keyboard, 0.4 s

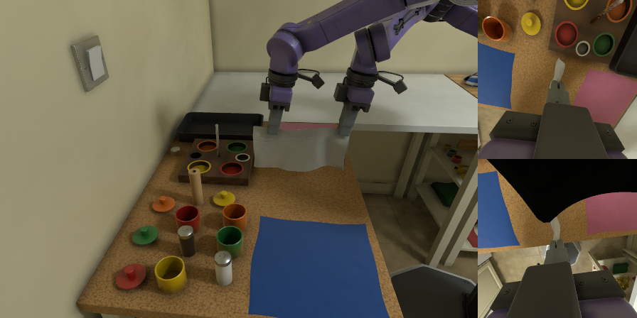R 256 368 687, -12 99 2, 7 -1 100, 2. L 79 367 701, -12 99 2, 7 -1 100, 2. Base. Camera 532, -1 55 84, 100 3 0

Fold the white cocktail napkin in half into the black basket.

R> a24 r31 w32 i2 q3 j5 L> a24 r30 w22 i2 q3 j5
